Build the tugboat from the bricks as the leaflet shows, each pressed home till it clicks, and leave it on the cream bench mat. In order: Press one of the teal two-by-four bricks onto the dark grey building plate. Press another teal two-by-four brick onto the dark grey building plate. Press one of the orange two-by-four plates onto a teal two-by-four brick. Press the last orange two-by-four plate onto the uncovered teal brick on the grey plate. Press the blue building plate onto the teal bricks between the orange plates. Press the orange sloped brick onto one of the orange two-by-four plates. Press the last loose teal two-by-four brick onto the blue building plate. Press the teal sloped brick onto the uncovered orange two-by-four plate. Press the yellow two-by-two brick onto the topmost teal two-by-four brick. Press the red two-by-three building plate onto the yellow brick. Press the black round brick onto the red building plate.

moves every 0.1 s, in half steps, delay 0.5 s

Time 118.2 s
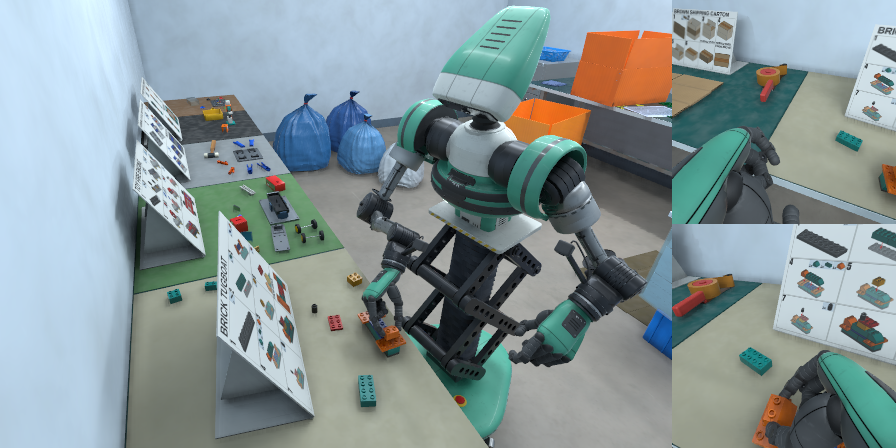C531 R529669420525579444409499459014t515526624i515566625m507545563r490543556l478542551e529659539 L581648389449580532553500585029t516484607i516422607m506457574r490460566l478461559e666656448

Re492496502
hold
hold
hold
hold
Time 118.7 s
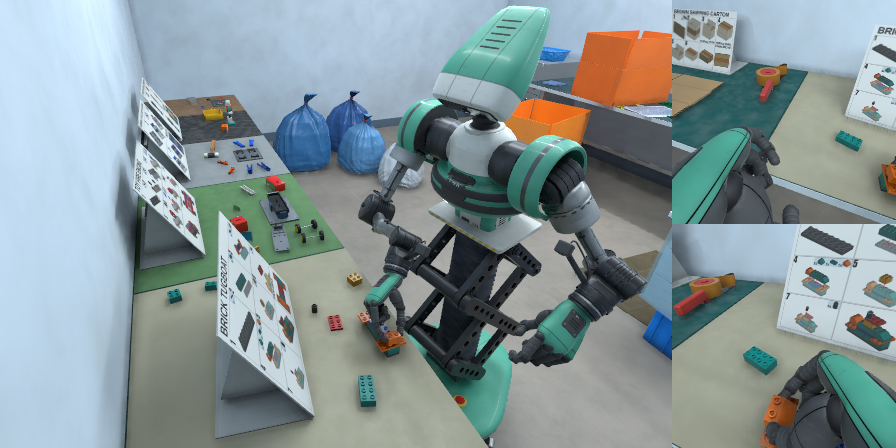C531 R530670419525579444409499459014t515526624i515566625m507545563r490543556l478542551e530659538 L581648389449580532553500585029t516484607i516422607m506457574r490460566l478461559e666656448

R500500500498500499500
R498502499
R498504499
R498504499
R499504497
R501502498
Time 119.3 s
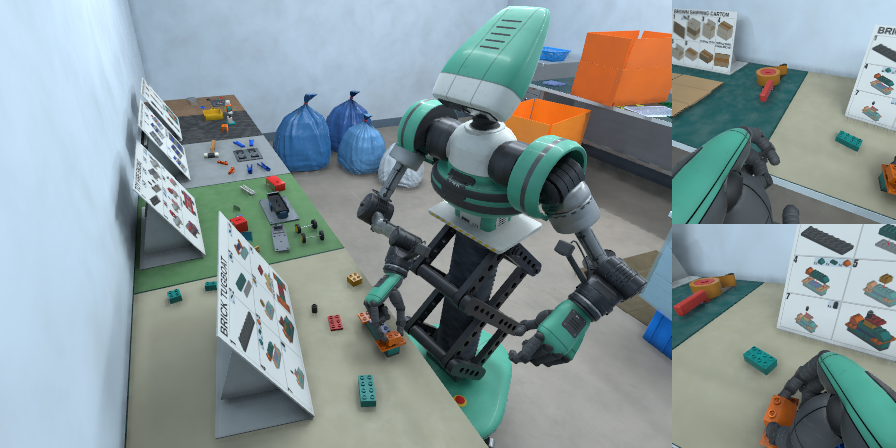C531 R530671419525579443409499459014t515526624i515566625m507545563r490543556l478542551e529659539 L581648389449580532553500585029t516484607i516422607m506457574r490460566l478461559e666657448

R503502499
R504502501
R503502502
R501502503
